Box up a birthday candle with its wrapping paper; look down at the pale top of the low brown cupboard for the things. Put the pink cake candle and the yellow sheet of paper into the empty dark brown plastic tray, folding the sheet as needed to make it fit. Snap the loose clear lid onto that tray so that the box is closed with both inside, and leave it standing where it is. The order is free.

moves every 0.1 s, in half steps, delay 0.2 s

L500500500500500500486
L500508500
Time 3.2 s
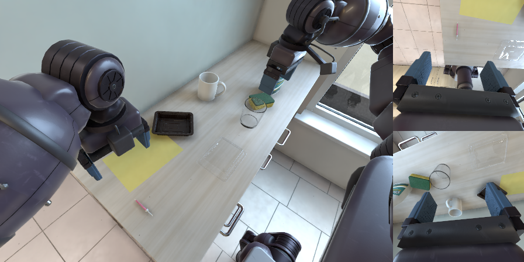C550 R561576360500600499430500429094e644546383 L468582299500600500571500571094e438549219

L502520499500500500473
L502544496
L504568495500498500460
L506588494500496500470
L507598493500496500471
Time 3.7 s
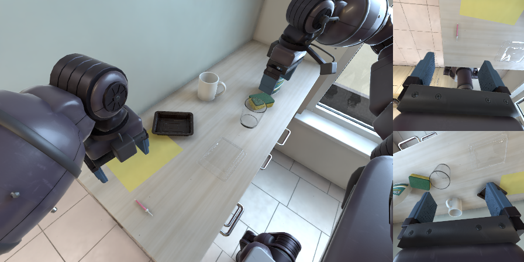C550 R561576360500600499430499429094e644546383 L469588298500600500571500571076e438550218

L506604491
L506604491500498500495e495542496
L507600493502498499500e496540498
L507592493502496499500e497540499
L506576494e498536501
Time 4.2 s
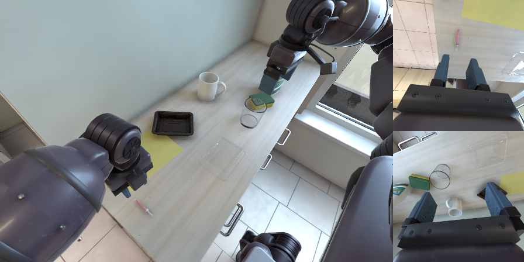C550 R561576360500600499430499429094e644546383 L470613297500600500569500573035e436562217

L502552496
L502528499
hold
hold
hold
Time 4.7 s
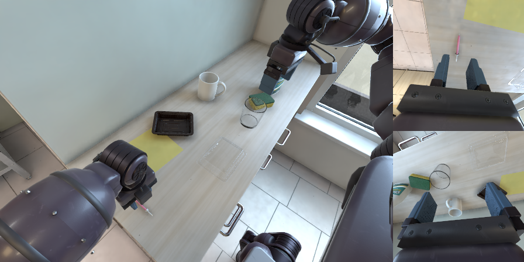C550 R561576360500600499430499429094e644546383 L471628296500600500568500574035e436569217

L500500500500500500491
L499508498500498500500
L499520498500496500487
L499538498500494500500
L501550497500492500500
L499554496500492500500
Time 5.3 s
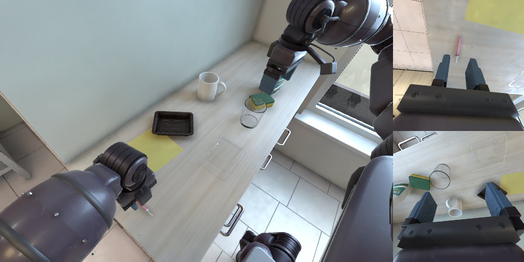C550 R561576360500600499430499429094e644546383 L471630295500600500566500575025e436570217

L501548497500494500500
L500534500
L500520500
L500510500
hold
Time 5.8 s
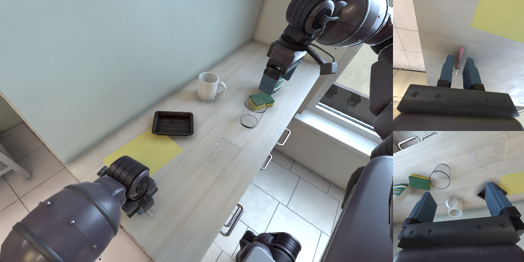C550 R561576360500600499430499429094e644546383 L471641295500600500562500578022e436577218

hold
hold
L500502500
L500506500
L500510500
L500510500
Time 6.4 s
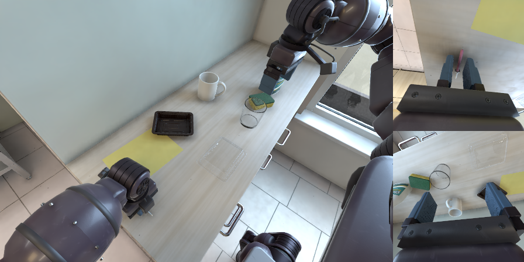C550 R561576360500600499430499429094e644546383 L471643295500600500562500578022e436578218

L500510500
L500510500
L500512500
L500500500
hold
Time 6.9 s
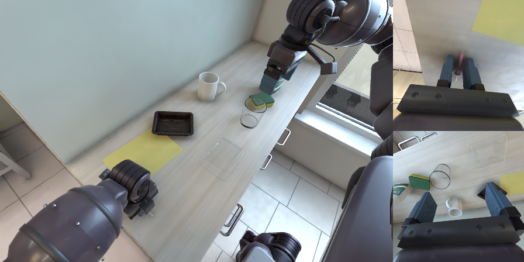C550 R561576360500600499430499429094e644546383 L471645295500600500563500578022e436579218

hold
hold
hold
hold
L499500498500500500497
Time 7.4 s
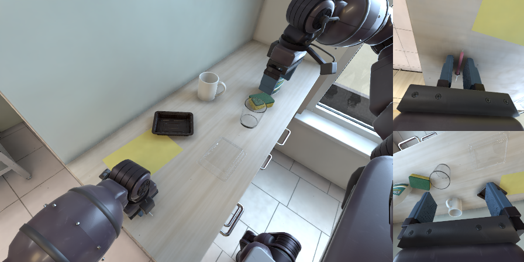C550 R561576360500600499430499429094e644546383 L471645295500600500562500578022e436579218

hold
hold
hold
L500500500500500500497
hold
L500500500500500500497
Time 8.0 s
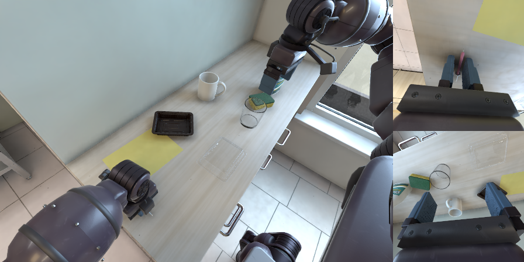C550 R561576360500600499430499429094e644546383 L471645295500600500562500578016e436579218

hold
L500500500500500500497
hold
L500500500500500500497
hold
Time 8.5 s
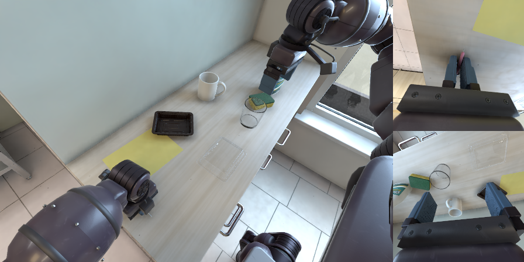C550 R561576360500600499430499429094e644546383 L471645295500600500562500578011e436579218

hold
L500488500
L499474503
L502454511500496500500
L508446523500494500500
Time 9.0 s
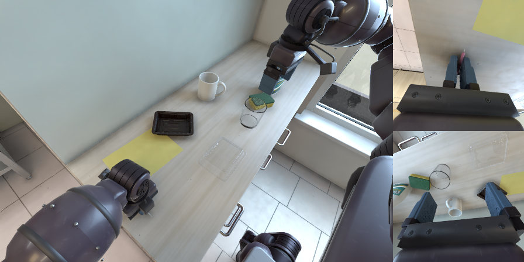C550 R561576360500600499430499429094e644546383 L471643295500600500562500578010e436578218

L518452551500488500500
L525468577497482499500
L532480597497476499500e515504601
L536488604500474500500e521506606
L537490605501474502500e530506605
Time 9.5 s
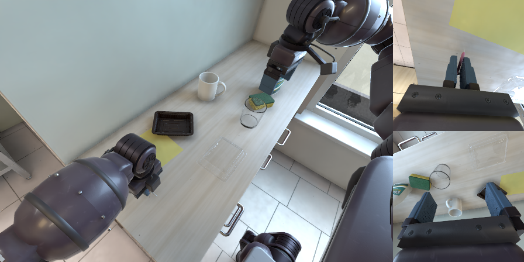C550 R561577360500600499430500429094e644546383 L474633307500600499554500584010e437575227

L537490605501474502500e536508604
L537490608500474500500e542506602
L537492608500474500500e547506598
L537492608500474500500e553504597
L537490608503474501500e558500593
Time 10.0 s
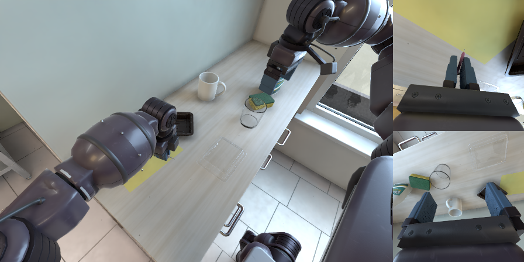C550 R561576360500600499430500429094e644546383 L484630334500600499533501594010e445577254

L538490607503474501500
L536490606501474502500
L535490602501474502500
L532490594503476501500
L524494571502482499500
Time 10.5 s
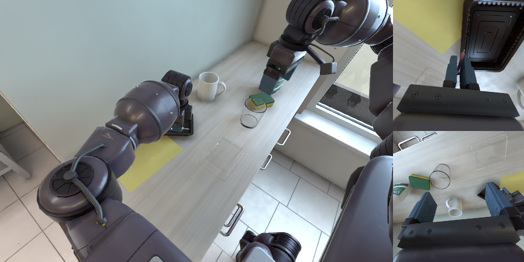C550 R561576360500600499430500429094e644546383 L493627361500600499511501599010e461577278

L514496549500488500500
L504500524
hold
L498500501503500501500
hold
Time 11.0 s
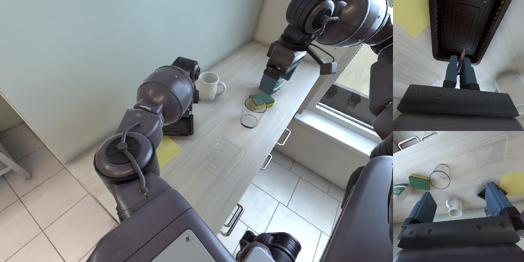C550 R561576360500600499430500429094e644546383 L498626374500600499499501600010e476577291

hold
L492508496
L483518492
L469532487e484510487
L463544484
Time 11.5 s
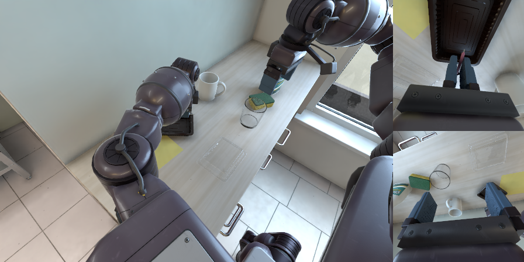C550 R561576360500600499430499429094e644546383 L497627374500600500499500600010e475577291

L463548484500498500500
L471550489
L482546495
L493540497
L499528498
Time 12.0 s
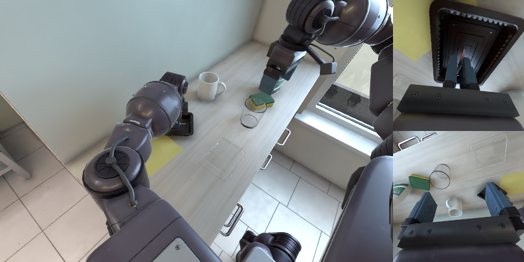C550 R561577360500600499430499429094e644546383 L489639371500600500498500600010e471584287

L500518500
L500510500
hold
hold
hold
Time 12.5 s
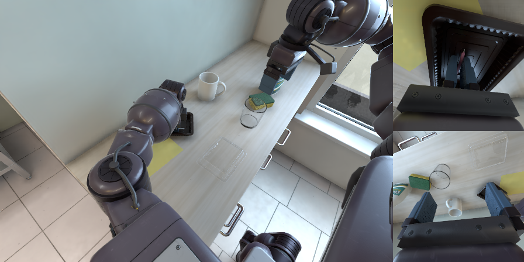C550 R561576360500600499430499429094e644546383 L489644371500600500498500600010e471586287

L501498502500500500510
hold
L501498502
hold
hold
hold
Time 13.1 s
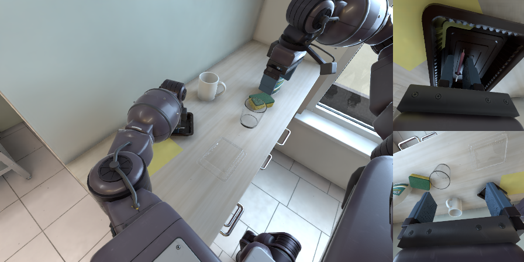C550 R561576360500600499430499429094e644546383 L489643371500600500498500600020e471586287

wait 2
R493504500500506500495 L500488500
R484510498500512500490 L500472500
R472516497500522500500 L499446498
R461522495501530502485 L497432492e483458492
R453528495501536502500 L490430475506502498500
R451530495501540502495 L483444454511504498500
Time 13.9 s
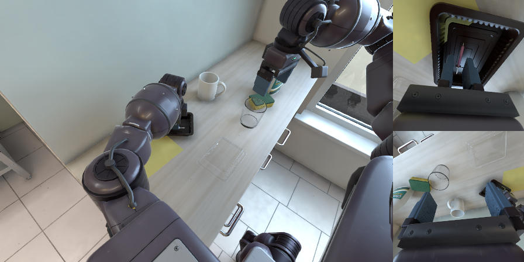C550 R556579359500600500420499440080e639548386 L489634370500600500498500600020e469581286

R449530496501540502500 L474464426518506498500
R449528496501540502495 L470478409522508497480
R451530495501540502500 L466488395524508496500
R449528493501540502495e450510508 L464488394524508496500e423498368
R451530495499540503500e451508506 L464490394524508496500e435496365
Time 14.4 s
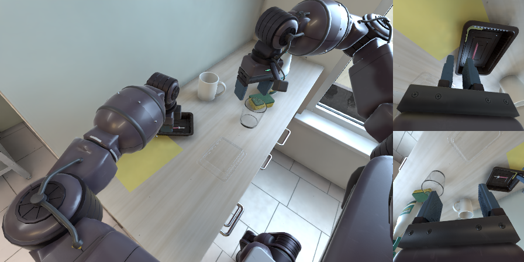C550 R545586358499600500405499468070e628552389 L483625354502599514503486599020e454578270

R450528498502540503495 L466486395525510498500e445496361
R451530495501540502500 L467490394524510496500e456500356
R449530496501540502495 L466488395525508495500e468494353
R449528496501540502500 L466488395525508495500e479488348
R452528496501540502495 L467486394525508498500
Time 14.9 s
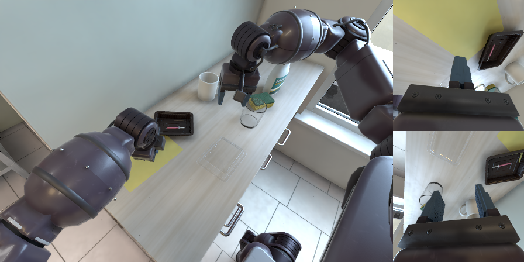C550 R530595357498600502400498507055e612556391 L474622325507593537510463592000e437577228

R451530495499538503500 L467488394525510498500
R452530496501538504496 L466486395524510496500
R451530495501540502500 L467486394524508496500
R450528498501540502495 L467486397524508496500
R451530495501540502500 L468488399524508496500
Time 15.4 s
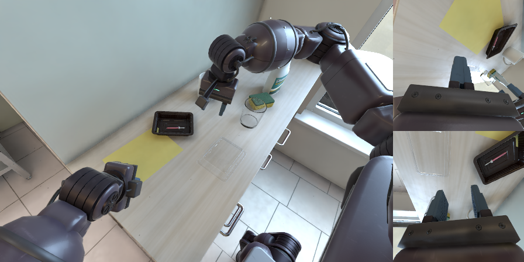C550 R519601356497600503407496537046e602559391 L466618301512583554515445582000e437572197

R452530496501540502495 L469488408522508497500
R451530495501540502500e452510489 L476488429518504498500
R449530496501540502495 L483494454512504499500
R450530498501540502500 L491498480
R450530498501538502495 L496500493
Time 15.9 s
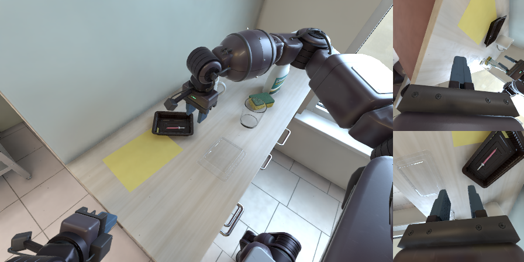C550 R506609355498600504426496568031e589563388 L459615279518572568518430569000e450555167

R452528496502538503500 L500500500500500500500
R451528495502540503495
R451528495501540502500
R449530496499540503495 L500500500
R449530496499540503500
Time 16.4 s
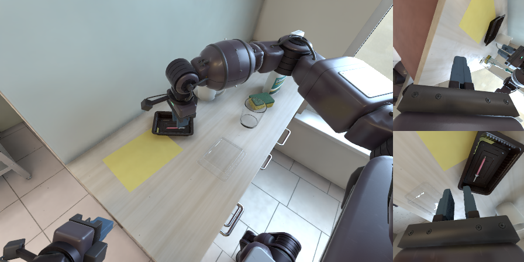C550 R492617353499600506458494590021e574568384 L458615277518571568518429568000e452553164

R452530496501540502500
R453528495501538502500
R456526496501534502500
R466520496501526502500
R479512497501518502497
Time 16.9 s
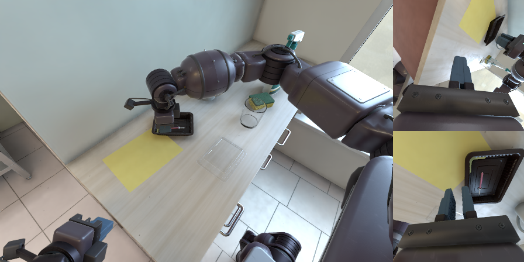C550 R480624352500600506490494599016e563573377 L458615277518571568518429568000e452553164

R490506500501510502497
R497502499501502502497
R500500500500500500497
hold
hold
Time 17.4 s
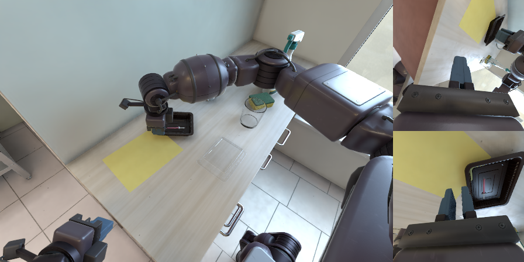C550 R477626352500600507499493600013e561574376 L458615277518571568518429568000e452553164

hold
Re499492498
Re498472497
Re495452496
R500500500e494442494
Re492440491
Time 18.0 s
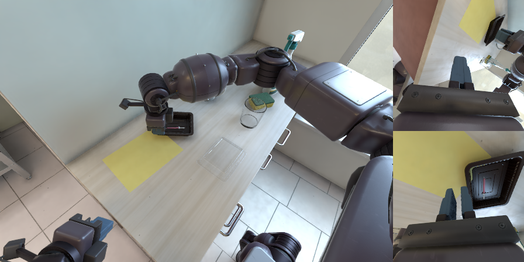C550 R477626352500600507499493600013e561572376 L458615277518571568518429568000e452553164

Re492440488
Re490442485
Re489444483
Re488444479
Re487446477
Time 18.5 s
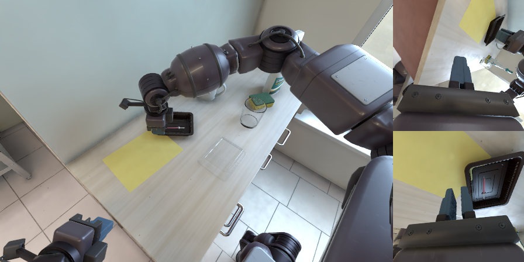C550 R477626352500600507499493600013e558557373 L458615277518571568518429568000e452553164

Re488448475
hold
Re497484492
hold
R500498500
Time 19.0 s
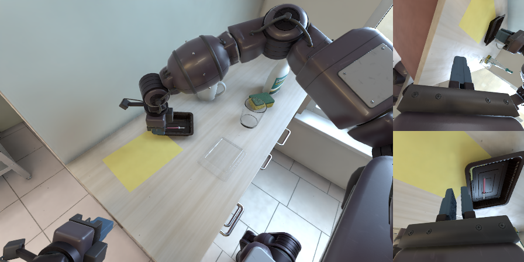C550 R477626352500600507499493600013e555545368 L458615277518571568519429568000e452553164

hold
hold
R500510500500498500500
R497522499
R497538499
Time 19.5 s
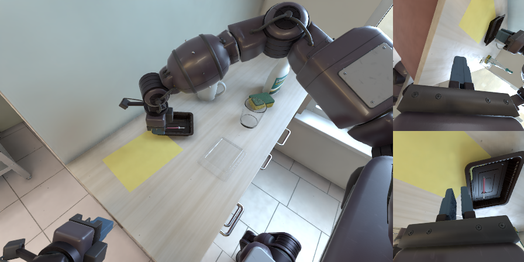C550 R477626352500600507499493600013e555545367 L458615277518571568519429568000e452553164

R496550501
R497556502
R497552502
R499540503500498500500
R500526500
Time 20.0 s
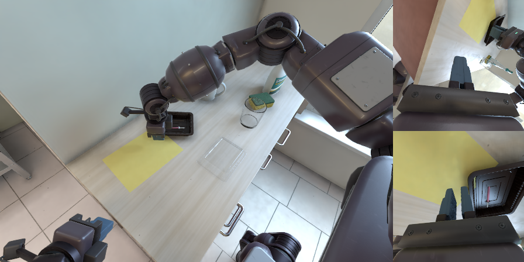C550 R476636352500600507498493600013e553551367 L458615277518571568518429568000e452553164

R501512502
R500504500
hold
hold
R500502500
R500506500
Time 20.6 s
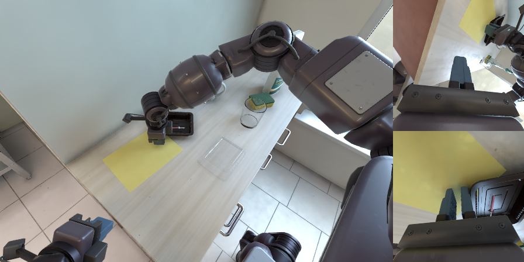C550 R476642352500600507498493600013e551555367 L458615277518571568518429568000e452553164

R500508500
R500510500
R500510500
R500512500
R500510500
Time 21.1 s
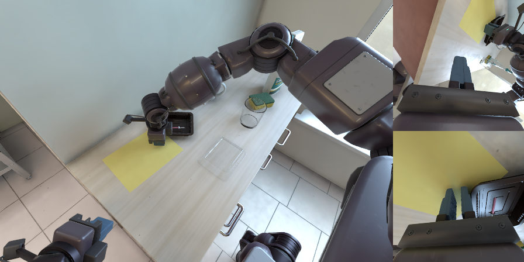C550 R476643352500600507498493600013e551556367 L458615277518571568518429568000e452553164

R500500500
hold
hold
hold
hold
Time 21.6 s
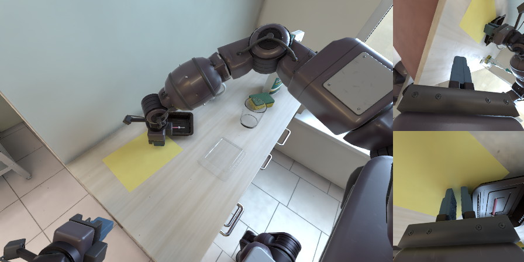C550 R476644352500600507498493600013e551556367 L458615277518571568518429568000e452553164

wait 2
R500502500500502500500
R500504500500502500510
R501506497
R500506493500500500519
R499506488
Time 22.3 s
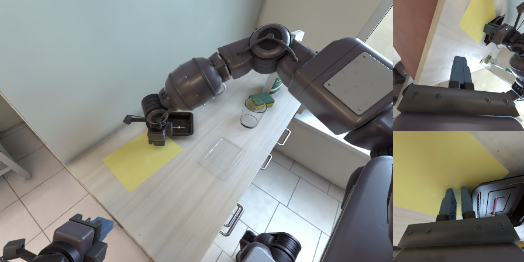C550 R476644352500600507498493600013e551556367 L458615277518571568519429568000e452553164

R500506486500500500517
R501506487
R501506487500500500509
R501504487
R500504486500500500509
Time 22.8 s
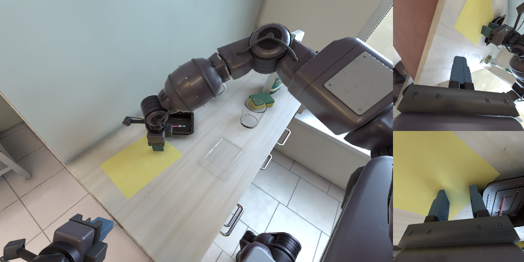C550 R476644350500600507499493600047e551556367 L458615277518571568518429568000e452553164

R499504488
R499504488500498500509
R501504487
R501504487502500499509
R501504487
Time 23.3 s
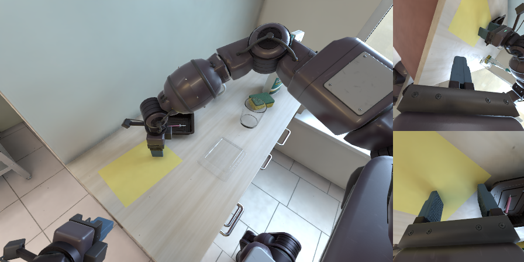C550 R476643347500600506498494600067e550556366 L458615277518571568518429568000e452553164

R499504488
hold
hold
hold
R499490498
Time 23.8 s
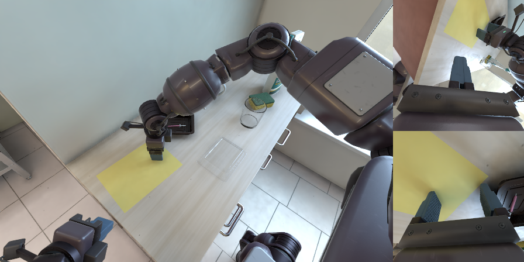C550 R476643345500600506499494600075e549555365 L458615277518571568518429568000e452553164

R499478496501500502493
R498462489501506502500
R496456483500514500487
R489462476497524499500
R483476471497532502480
R483488468497536502500
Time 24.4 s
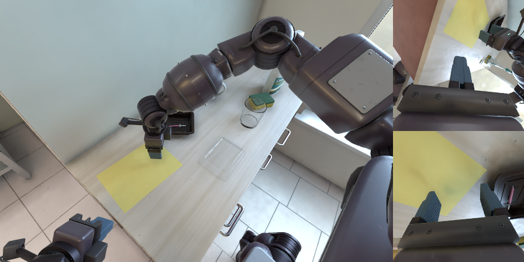C550 R476637343500600507503493600076e550551365 L458615277518571568519429568000e452553164

R483488468498538501494
R482488466497540499500
R480490467497540502493
R482492469497540502500
R483490468497538502497
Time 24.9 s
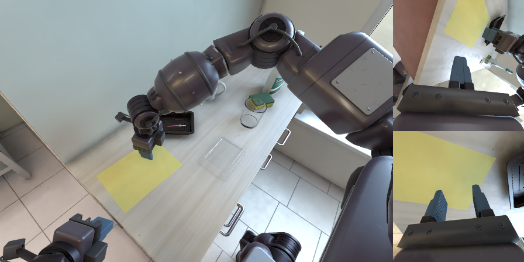C550 R472632335501600504534496594050e546548360 L458615277518571568519429568000e452553164

R483490468497538502500
R484490470497534502500e484490477
R488494479498526501500e488490482
R491496487498518501500e491494487
hold
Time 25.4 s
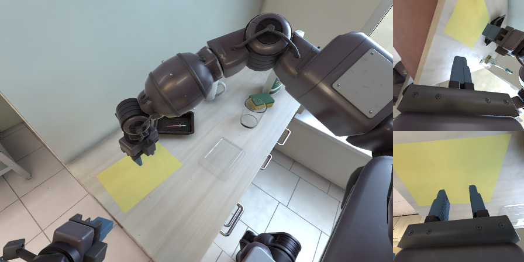C550 R467630327500600501563499578040e542547355 L458615277518571568518429568000e452553164

hold
R502500499
hold
R500502500
R499510498
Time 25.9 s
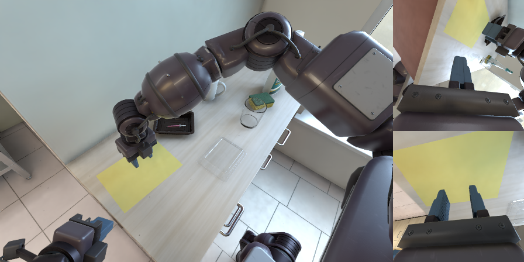C550 R466629325499600501569500572040e541546353 L458615277518571568518429568000e452553164

R498522497
R496544493
R494558492
R496560491
R497548495500500500500
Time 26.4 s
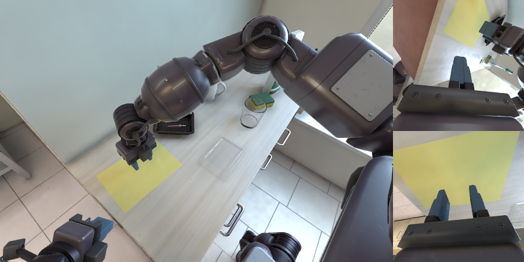C550 R466633324499600501569500572040e539549352 L458615277518571568518429568000e452553164

R499534496
R499522498
hold
R501508502
hold
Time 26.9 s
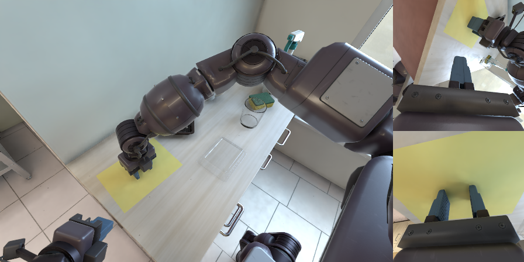C550 R465644323499600500569500572040e537556351 L458615277518571568519429568000e452553164

hold
R500508500500500500490
R500508500500500500490
R501510502502500499490
R501510502502500499490
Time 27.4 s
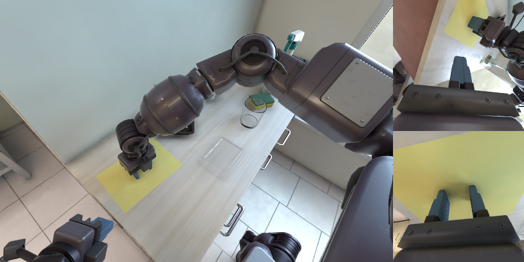C550 R465644323500600500569500572038e537556351 L458615277518571568518429568000e452553164

R500510500500500500490
hold
hold
R500512500
R500510500503500501490
